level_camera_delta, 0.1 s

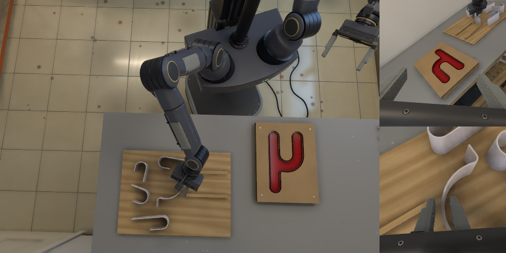R -34 1117 -34, -27 82 -51, -88 0 47, 22. L 515 864 401, -44 41 -80, -69 42 60, 110. Base. Camera 1181, 0 98 19, 100 0 0

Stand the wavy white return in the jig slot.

R500516501500500500500 L500500500500500500500 B500500500
